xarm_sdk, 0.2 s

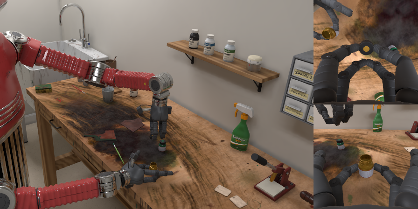R 641 51 83, 60 78 -17, 79 -61 0, 126, tips 18 -86 140, 18 92 137, -18 22 145, -18 -22 145. L 642 164 152, 0 -1 -100, -25 97 -1, 23, tips 18 20 145, 18 -19 145, -18 -3 146, -18 6 146. Camera 722 -995 874, -7 89 -45, 99 10 5
right.set_servo_cartesian([640.7, 51.2, 82.5, 179.8, -80.1, 52.4])
right.set_gripper_position(850)
right.move_thumb(18.5, -86.3, 140.5)
right.move_index(18.4, 92.3, 137.0)
right.move_middle(-18.4, 22.2, 145.2)
right.move_ring(-18.4, -22.1, 145.4)
left.set_servo_cartesian([642.0, 164.1, 152.0, -179.6, -0.2, -165.7])
left.set_gripper_position(157)
left.move_thumb(18.3, 20.2, 145.4)
left.move_index(18.4, -19.0, 145.3)
left.move_middle(-18.4, -2.8, 145.8)
left.move_ring(-18.4, 6.2, 145.7)

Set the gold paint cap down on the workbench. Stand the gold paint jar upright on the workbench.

right.set_servo_cartesian([640.1, 46.1, 59.0, 179.8, -80.1, 52.4])
right.move_thumb(18.5, -86.3, 140.4)
right.move_index(18.4, 92.2, 137.1)
right.move_middle(-18.4, 6.3, 139.9)
right.move_ring(-18.4, -5.8, 139.8)
left.set_servo_cartesian([640.6, 169.4, 99.9, -180.0, -0.2, -169.3])
left.set_gripper_position(56)
left.move_thumb(18.4, -9.6, 130.2)
left.move_index(16.4, 22.0, 120.3)
left.move_middle(-18.4, 38.1, 112.9)
left.move_ring(-18.4, -33.8, 114.8)
